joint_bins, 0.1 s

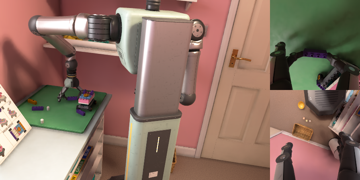R joints -14 3 -15 128 -1 -114 -74, 348 -157 92, 0 0 -100, 0 100 0, 126, tips 0 -75 145, 23 74 147, 0 74 147, -23 74 147. L joints 85 50 -124 99 -52 -8 -137, 464 322 30, 0 -1 -100, -6 -100 1, 57, tips 0 38 139, 23 -87 142, 0 -36 141, -23 -81 144. Torso joints 755. Base. Camera -959 452 716, 85 -34 -39, -33 -94 9

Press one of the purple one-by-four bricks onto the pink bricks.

128 128 128 128 128 128 128 255 128 128 128 128 128 128 128 128 128 128 128 128 137 133 130 137 119 130 130 85 128 128 128 128 128 128 128 128 128 128 129 128 128 128 128 128
